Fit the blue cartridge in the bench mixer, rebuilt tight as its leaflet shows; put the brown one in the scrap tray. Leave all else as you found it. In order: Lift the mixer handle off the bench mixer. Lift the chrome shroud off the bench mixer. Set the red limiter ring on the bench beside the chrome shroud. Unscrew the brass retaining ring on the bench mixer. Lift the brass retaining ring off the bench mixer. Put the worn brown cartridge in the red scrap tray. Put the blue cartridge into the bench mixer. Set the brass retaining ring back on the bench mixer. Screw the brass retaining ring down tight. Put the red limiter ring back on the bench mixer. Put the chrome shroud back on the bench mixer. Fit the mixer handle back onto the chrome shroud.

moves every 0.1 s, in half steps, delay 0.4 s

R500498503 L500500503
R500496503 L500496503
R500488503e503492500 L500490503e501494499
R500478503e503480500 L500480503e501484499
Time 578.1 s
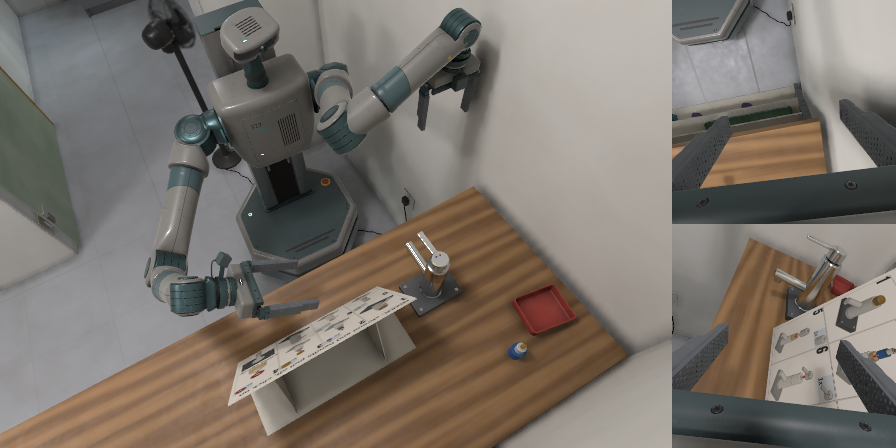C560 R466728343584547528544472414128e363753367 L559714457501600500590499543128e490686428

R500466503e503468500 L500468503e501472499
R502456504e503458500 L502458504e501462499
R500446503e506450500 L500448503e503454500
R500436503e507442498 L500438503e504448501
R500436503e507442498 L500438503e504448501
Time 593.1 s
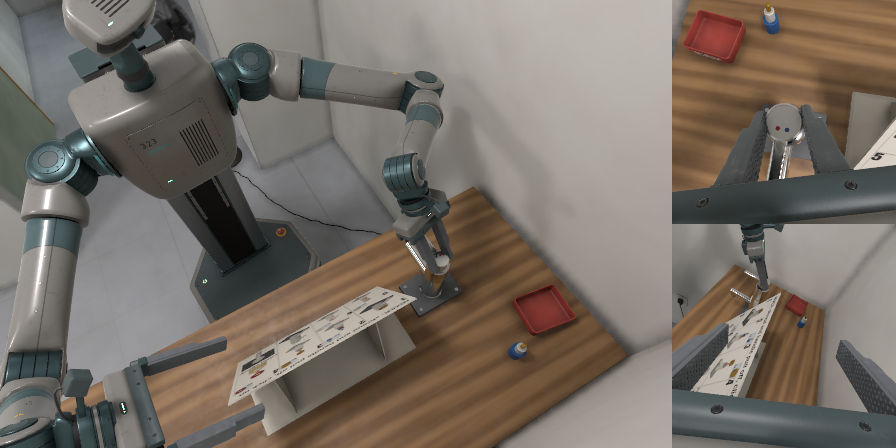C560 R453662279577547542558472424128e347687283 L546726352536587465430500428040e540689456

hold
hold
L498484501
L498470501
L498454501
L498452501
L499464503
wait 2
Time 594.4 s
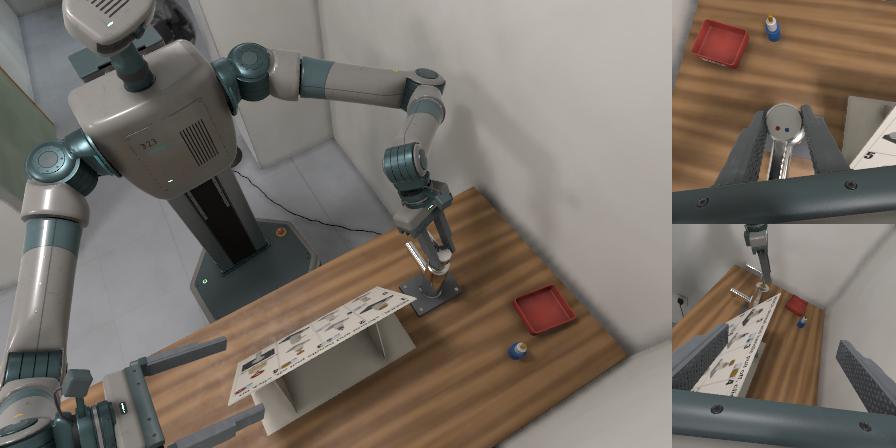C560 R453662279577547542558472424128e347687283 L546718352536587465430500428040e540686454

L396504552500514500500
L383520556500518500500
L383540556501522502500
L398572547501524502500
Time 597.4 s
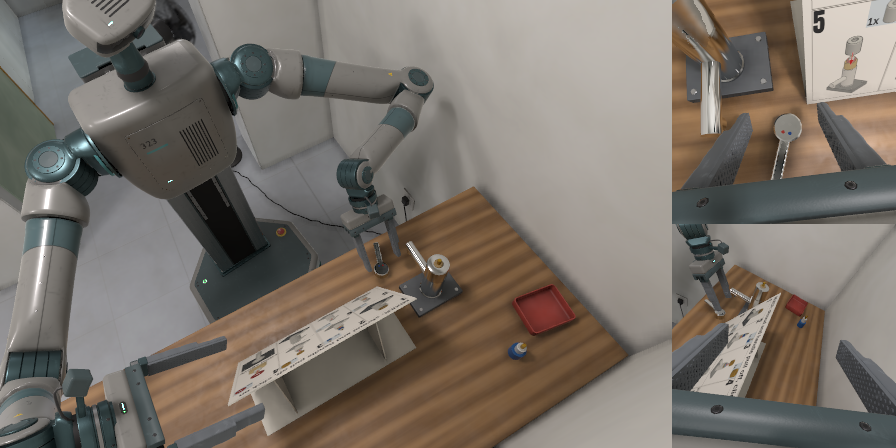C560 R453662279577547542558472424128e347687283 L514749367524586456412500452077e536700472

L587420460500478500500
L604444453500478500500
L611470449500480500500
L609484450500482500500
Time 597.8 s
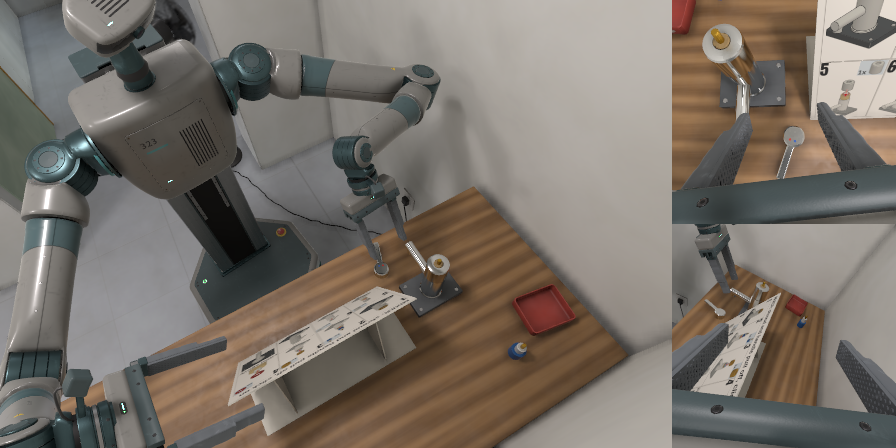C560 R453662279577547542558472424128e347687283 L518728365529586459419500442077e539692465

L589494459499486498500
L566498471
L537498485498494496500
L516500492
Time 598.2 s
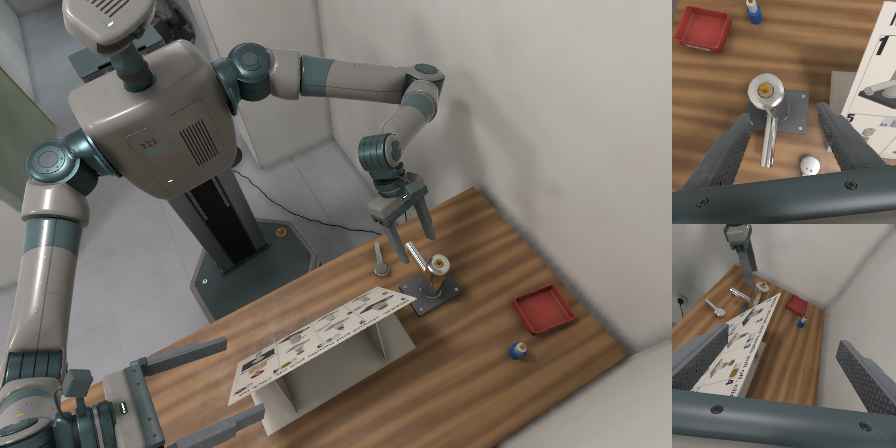C560 R453662279577547542558472424128e347687283 L535719357533587463427499432077e540686459

L504498498
hold
hold
L498520501
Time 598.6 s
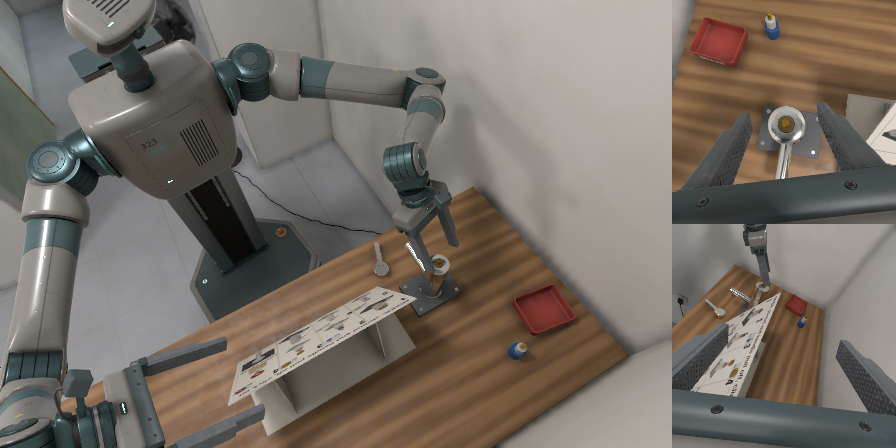C560 R453662279577547542558472424128e347687283 L546718352536587465430500428077e540686455

L498544501
L498568501
L498576501
L498570501
L496554502
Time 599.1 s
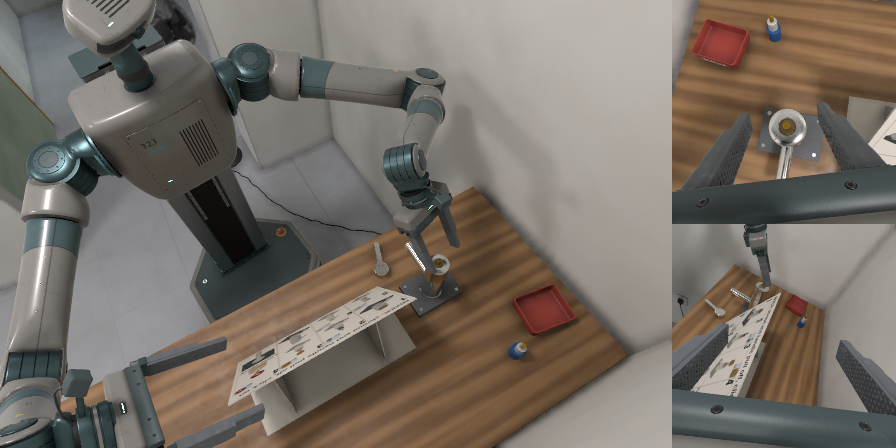C560 R453662279577547542558472424128e347687283 L547719352536586465431500428077e540686455

L498530501
L496512502
L498502501
hold
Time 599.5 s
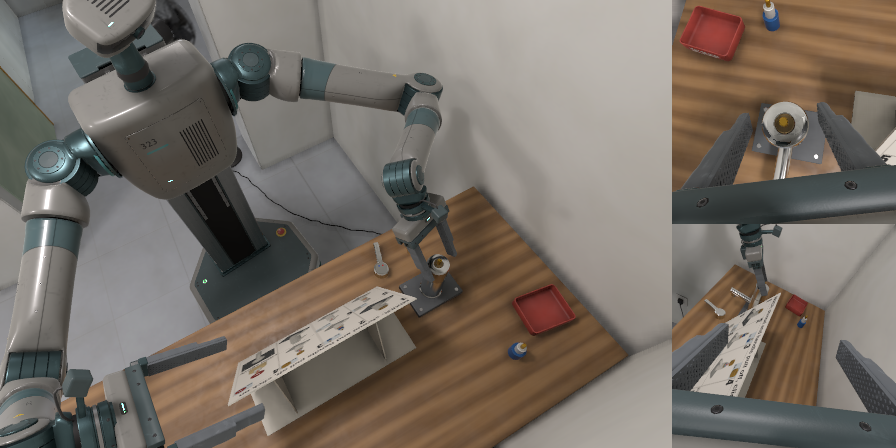C560 R453662279577547542558472424128e347687283 L547731352536586465431500428077e539692457

hold
L499498503500500500460
L499498503500500500460
L498498501500500500460
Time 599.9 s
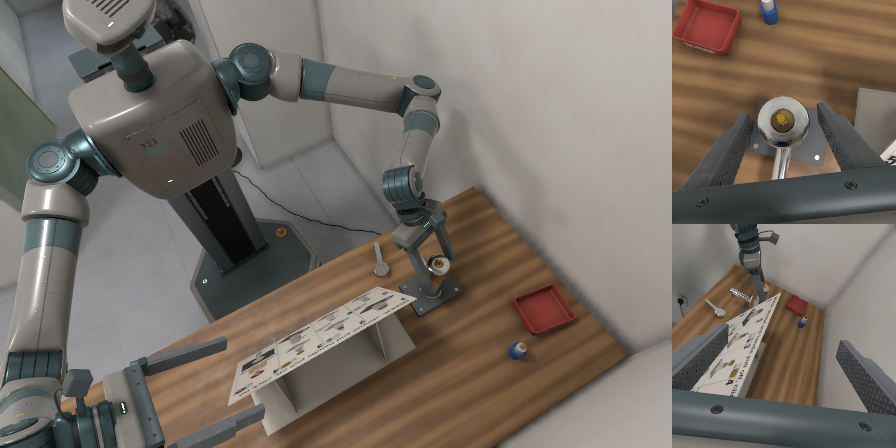C560 R453662279577547542558472424128e347687283 L546735352536586465431500428077e539694457

L498498501500500500490
L498498501500500500490
L498498501500500500490
hold
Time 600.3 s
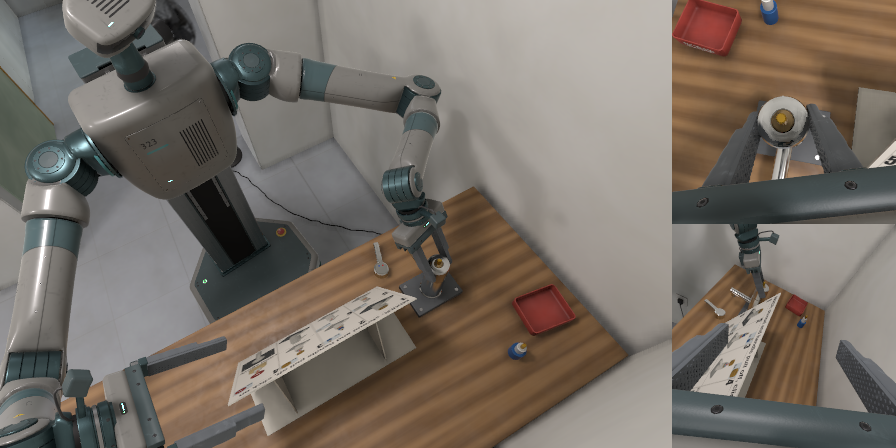C560 R453662279577547542558472424128e347687283 L547736352536586465431500428053e539694457

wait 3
L499486503e503488496
L499472503
L499450503
L496436502
L496422502
L498410501
L498418501
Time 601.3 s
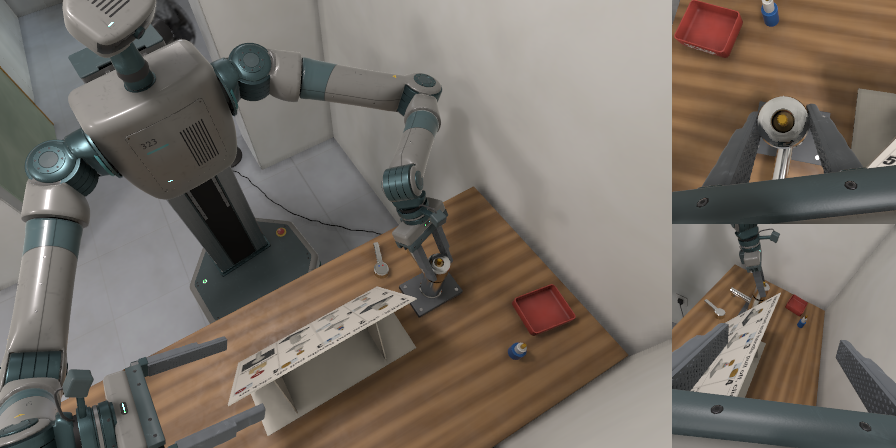C560 R454662279577547542559472424128e347687283 L547733352536586465431500428053e539692457

L498436501
L496462502
hold
L498492501
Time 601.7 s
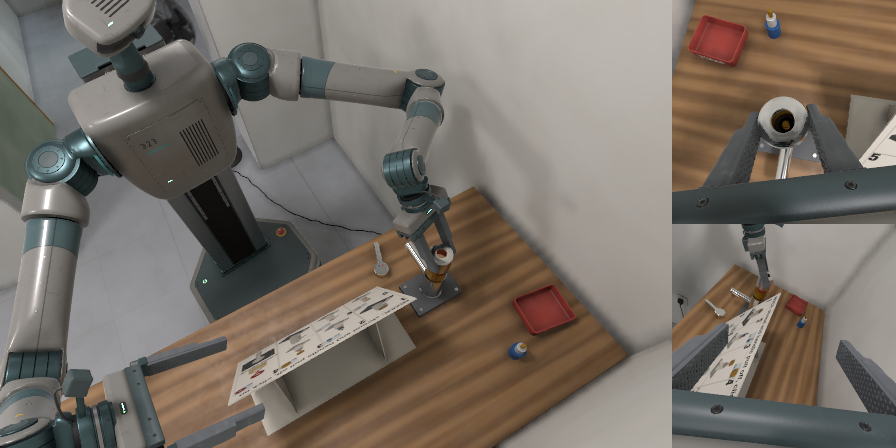C560 R453662279577547542558472424128e347687283 L547720352536586465431500428053e540687456

hold
L498498501
hold
L503488505
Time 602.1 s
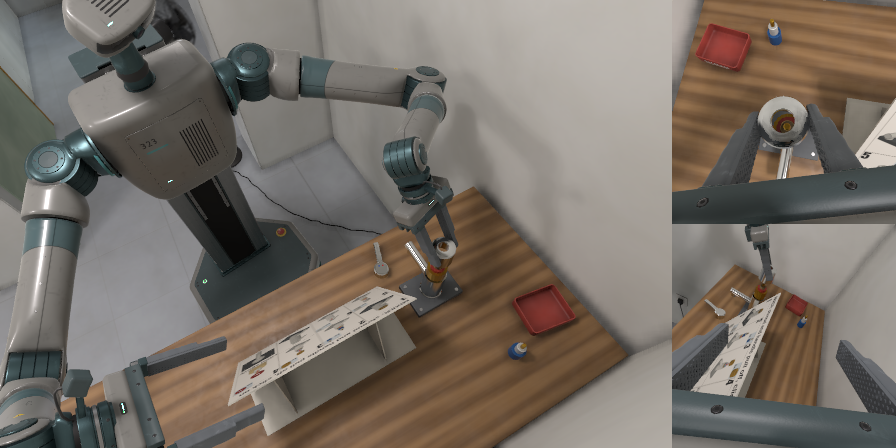C560 R453662279577547542558472424128e347687283 L546714352536586465431500428053e541684454

L511470513500498500500
L533462531500496500500
L561470557500492500500
L586486578500490500500
L601500591500490500500
L598524588500490500500
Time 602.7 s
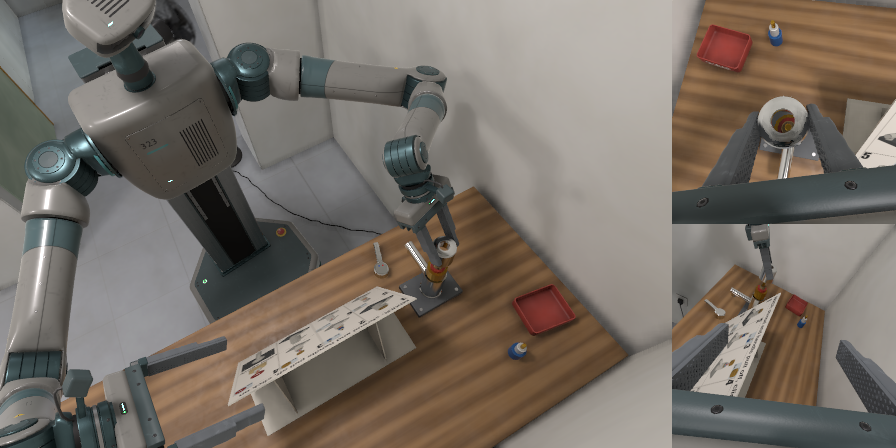C560 R453662279577547542558472424128e347687283 L547712352536586465431500428053e541683454

L589552579500488500500
L567582561500486500500
L544608541501488497500e490522545
L522626523501488497500e491532527
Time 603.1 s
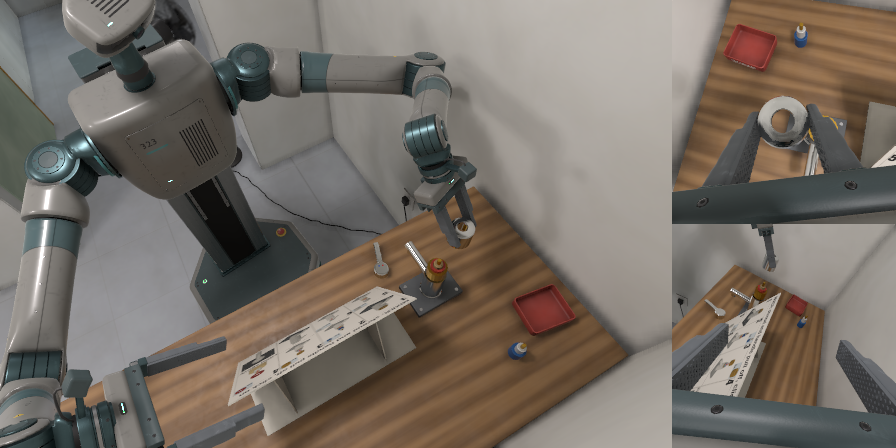C560 R453662279577547542558472424128e347687283 L560709363538587467434500425053e541680465

L508632512499490498500
L500636504500490500500
L496636502500490500500
L496628502500492500500
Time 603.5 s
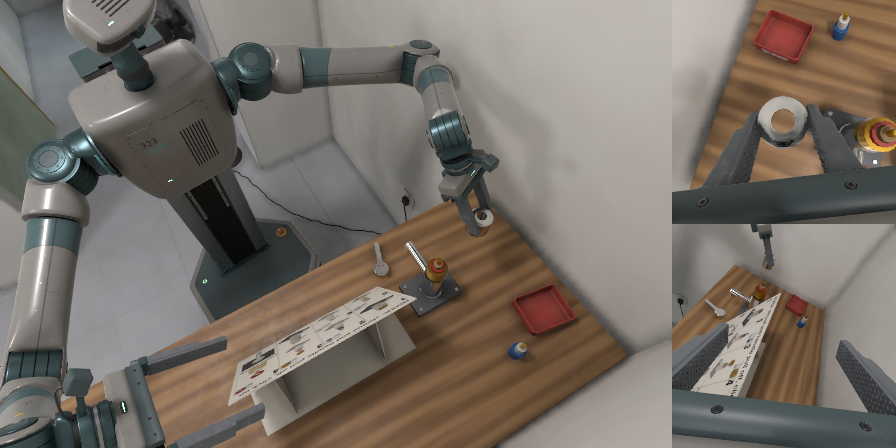C560 R454662279577547542558472424128e347687283 L573722375539587470440500420053e539683478

L496614502499492498500
L499592503
L496568502
L496544502500498500500
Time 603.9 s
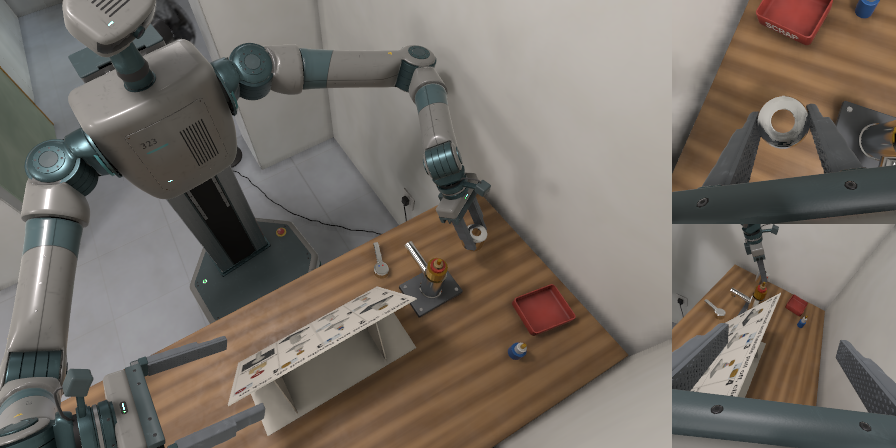C560 R454662279577547542558472424128e347687283 L574745376542587473445500416053e538690480

hold
L498506501500500500524
hold
hold
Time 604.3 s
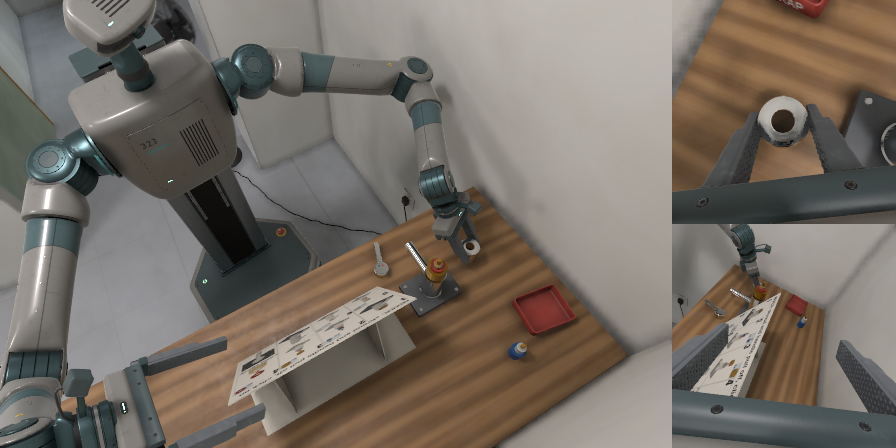C560 R454662279577547542559472424128e347687283 L574763376543587474448500415053e536697479

hold
hold
hold
L496476502
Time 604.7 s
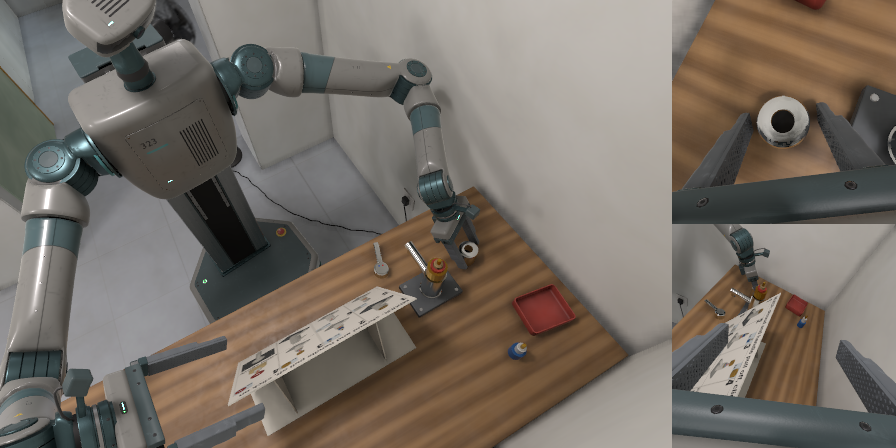C560 R453662279577547542558472424128e347687283 L574766376543587474448500414077e536698478

L496452502
L498418501
L498396501500502500500
L497378499500506500500e513452498
L497372499500508500481
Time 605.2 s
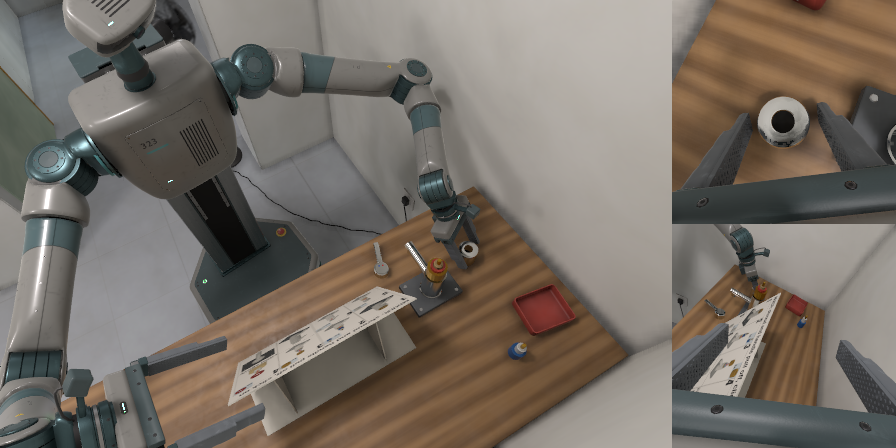C560 R454662279577547542558472424128e347687283 L574764376543586474448500414077e536698478

L497370499500510500500
L494370496500510500500
L482372486501512502500
L467380474501512502500
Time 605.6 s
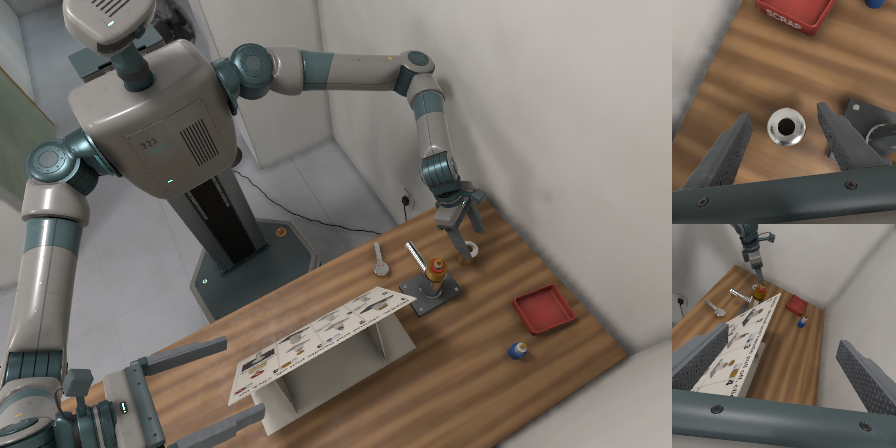C560 R454662279577547542558472424128e347687283 L574747376543586473446500416077e537692479

L444402453500514500500
L426428438500514500500
L411458425500512500500
L404478420500510500500e506504411
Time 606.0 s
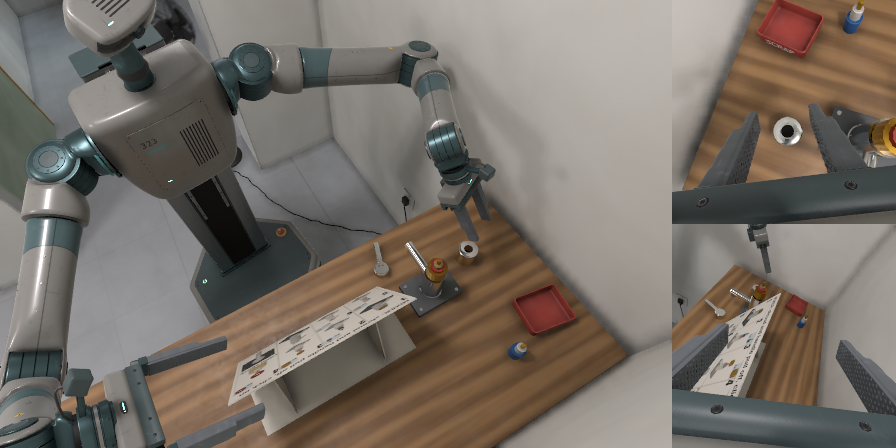C560 R454662279577547542558472424128e347687283 L573725375540587471441500419058e539684479

L405496421500510500500
L413506429500510500500
L437520448500508500500
L462530472500506500500
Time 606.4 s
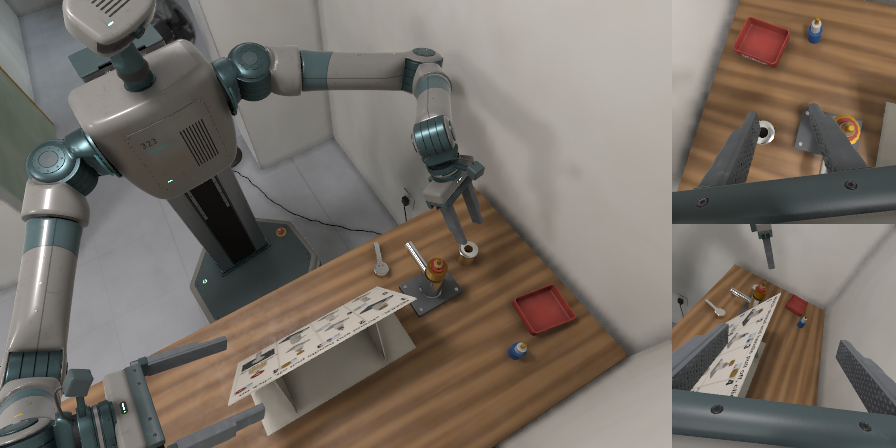C560 R454662279577547542558472424128e347687283 L561714364538587468435500424058e541682469

L484526490
hold
L498502501
hold
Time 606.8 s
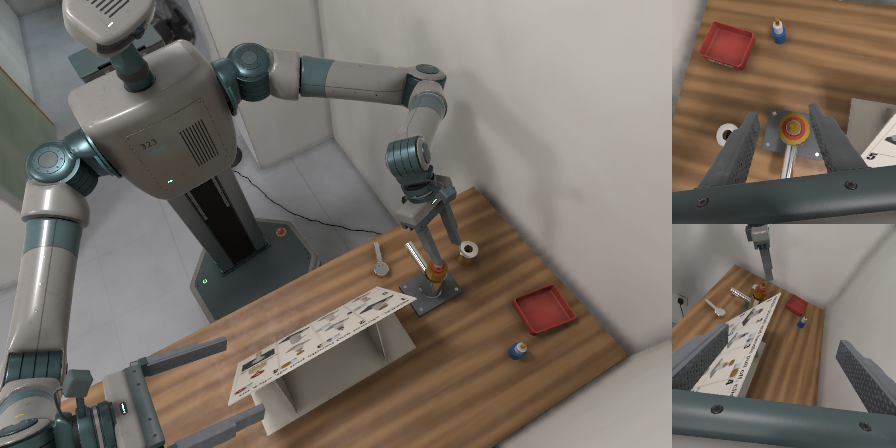C560 R453662279577547542558472424128e347687283 L548716353536587466431500427058e541684455

hold
hold
L498516501
L498532501
L496550502
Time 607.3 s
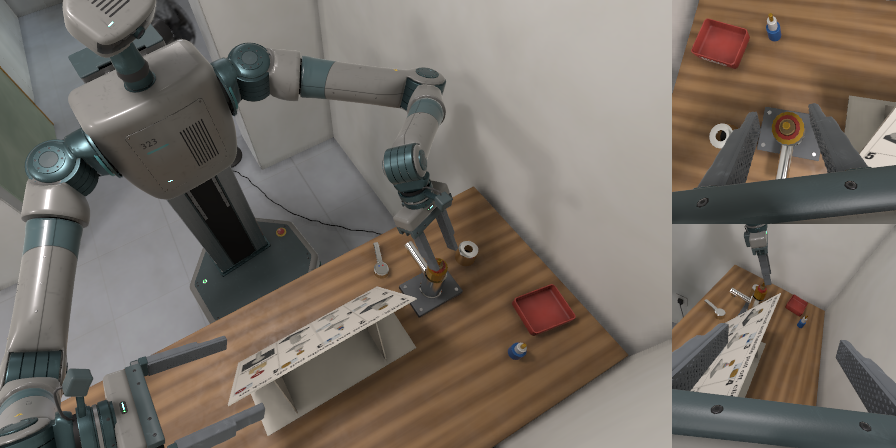C560 R453662279577547542558472424128e347687283 L547718352536587465431500428058e540685454

L499554503
L499550503
L498540501
L496522502
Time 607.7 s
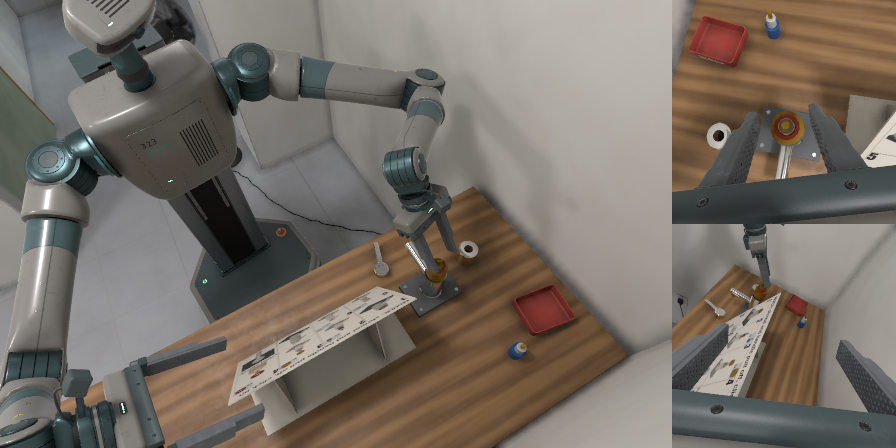C560 R453662279577547542558472424128e347687283 L547722352536587465431500428058e540687455

L496510502
hold
hold
L498498501500500500460
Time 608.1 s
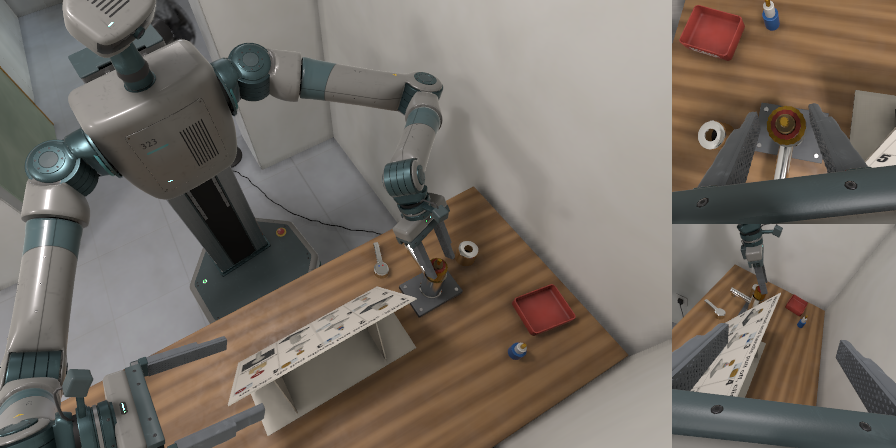C560 R453662279577547542558472424128e347687283 L547730352536587465431500428058e540691456

L498496501500500500460
L498496501500500500460
L498496501500500500490
L498498501500500500490
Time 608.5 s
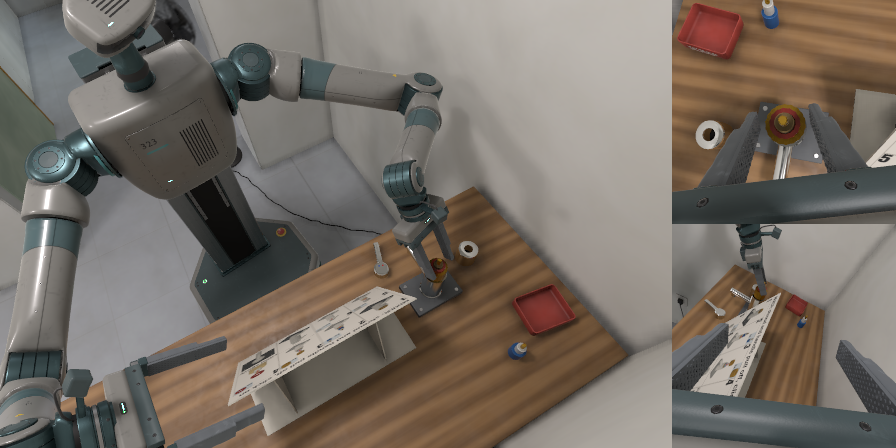C560 R453662279577547542558472424128e347687283 L546731352536587465431500428058e539691457

L498498501500500500490
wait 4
L498486501
L499472503
L498454501
L498444501
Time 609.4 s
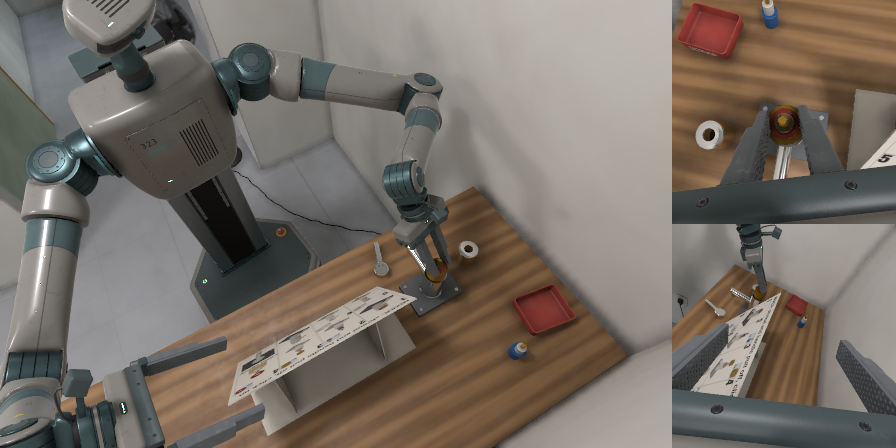C560 R453662279577547542558472424128e347687283 L547731352536587465431500428034e539691457

L498442501
L496448502
L498464501
hold
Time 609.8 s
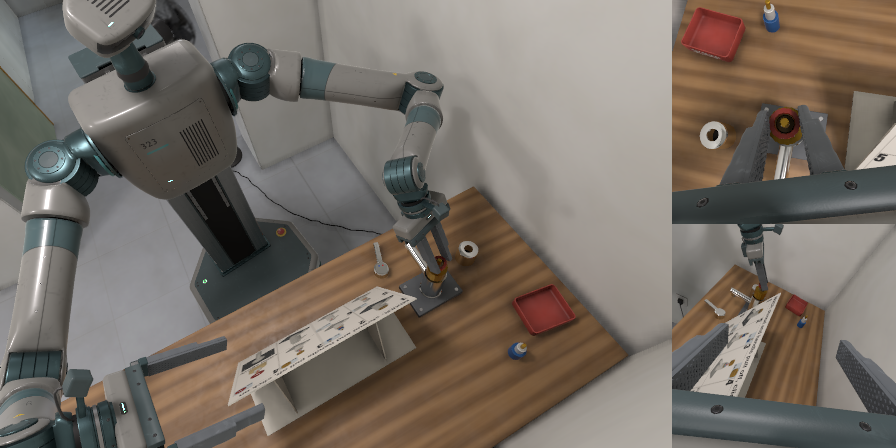C560 R453662279577547542558472424128e347687283 L547726352536587465431500428034e540690456

hold
hold
L519498507
L543498511500502500500
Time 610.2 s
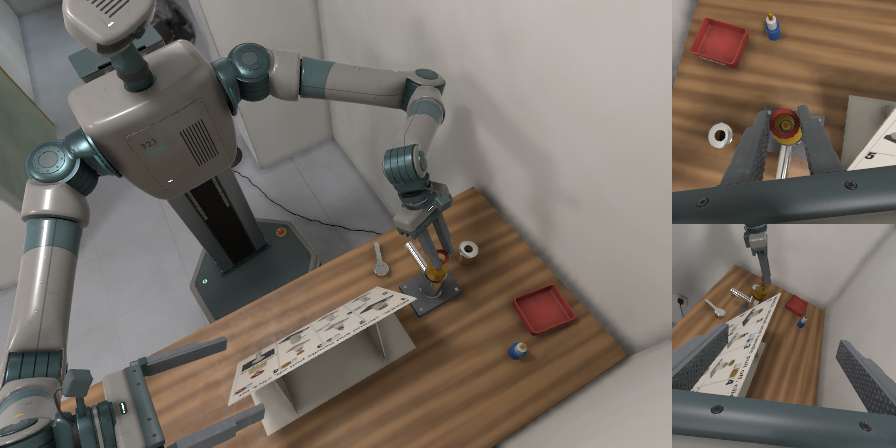C560 R453662279577547542558472424128e347687283 L546719352536587465431500428034e540686454

L577498517
L599500521499504498500
L616506524
L619516525499504498500
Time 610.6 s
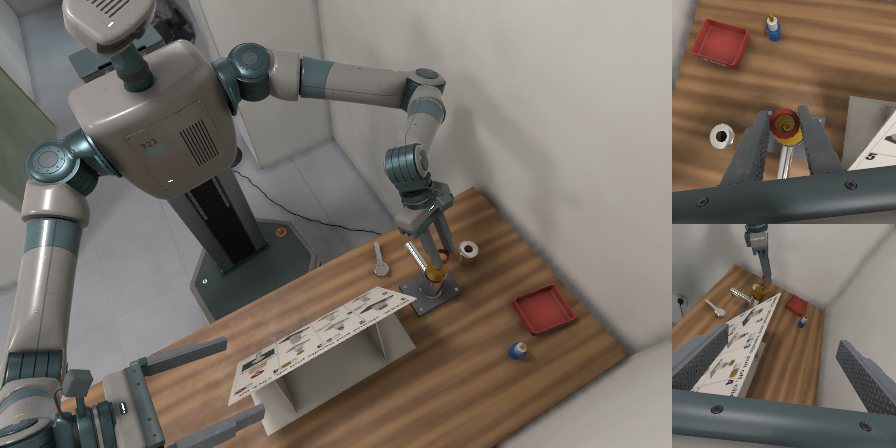C560 R453662279577547542558472424128e347687283 L548719352536587465430500428034e540686454

L613536523499504498500e500500527
L601558520499504498500
L578586516499504498500
L554606512499504498500
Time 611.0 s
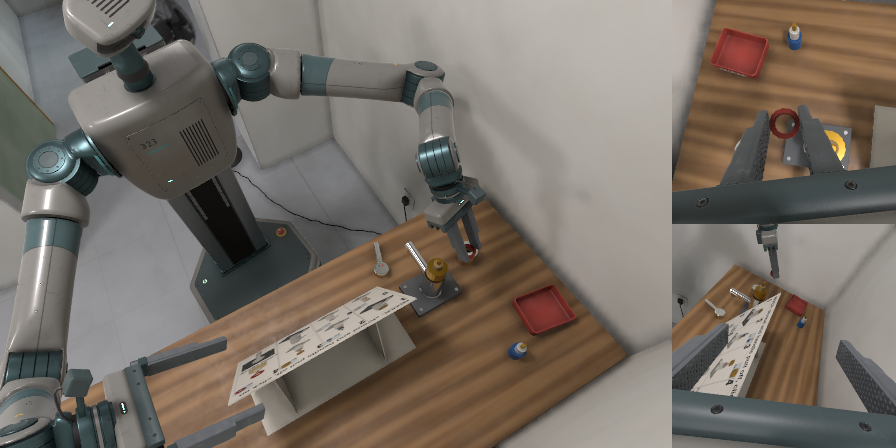C560 R453662279577547542558472424128e347687283 L565719355535587465429500430034e541685460

L529620506499504498500
L512624503499504498500
L501626502499504498500
L496624502
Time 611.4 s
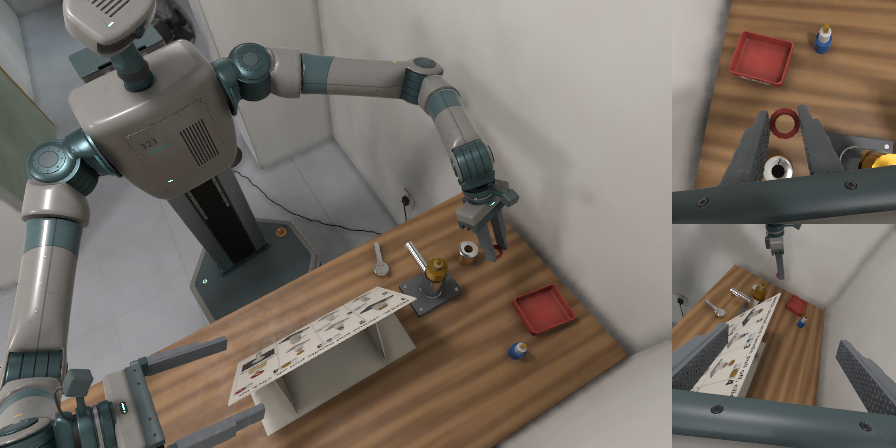C560 R453662279577547542558472424128e347687283 L582730359534587464427500431034e540686465

L496610502500504500500
L496592502
L498568501
L496550500
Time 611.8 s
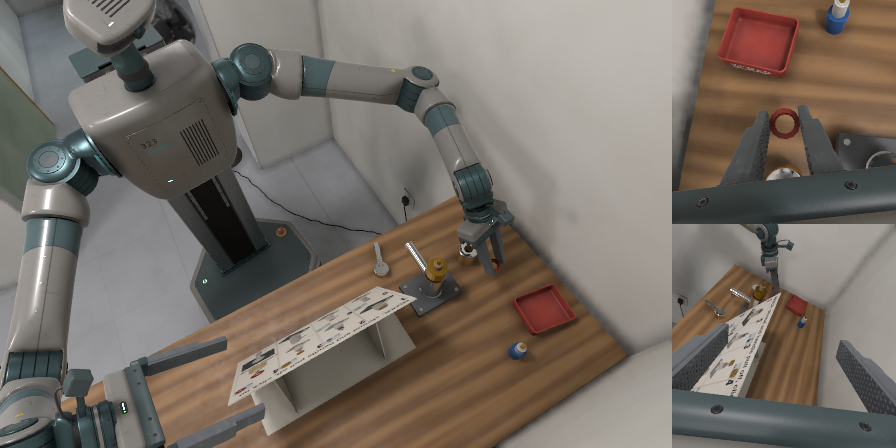C560 R454662279577547542558472424128e347687283 L585752359534587463426500433034e539694466

L498528501
L496512502499500498524
L498500501
hold
